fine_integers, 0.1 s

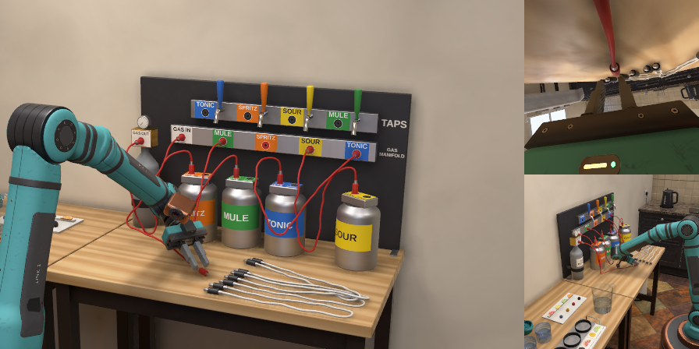R 506 -358 815, -65 -51 -57, 62 -79 0, 24. Camera -1212 -557 1493, 97 2 -24, 3 -100 3
50624,-35806,81535,23995,8337,-12662,2421

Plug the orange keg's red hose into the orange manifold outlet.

51853,-36206,80147,24045,8333,-12551,2421
